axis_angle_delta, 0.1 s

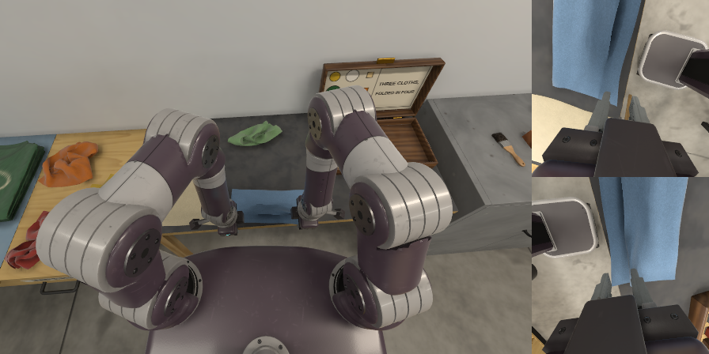R 306 -118 27, 17 4 -98, 98 5 17, 36. L 286 105 29, 16 -6 -98, -98 -7 -16, 36. Base. Head 0 60. Camera 9 0 827, 50 0 -87, 0 -100 0

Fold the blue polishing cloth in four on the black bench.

right position: -0.8 0.0 2.2; rotation: -0.24 0.97 0.00 2.1
left position: -0.7 -0.1 2.2; rotation: 0.24 0.97 0.00 2.1
base: 0.0 0.0 0.0
